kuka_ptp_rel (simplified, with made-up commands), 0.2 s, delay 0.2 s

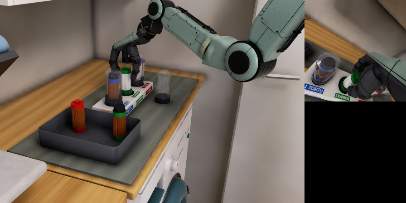R joints 8 20 89 11 -74 -17, 706 -34 120, 0 0 -100, 99 16 0, 48, tips 20 22 149, 30 90 150, 8 90 150, -13 48 79. Torso joints 825. Camera -35 692 474, 59 -70 -41, -75 -66 4

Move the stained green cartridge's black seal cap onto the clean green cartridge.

PTP_REL {A1 0.00, A2 0.21, A3 0.75, A4 -0.05, A5 -0.94, A6 0.19}
GRIP(48.1)
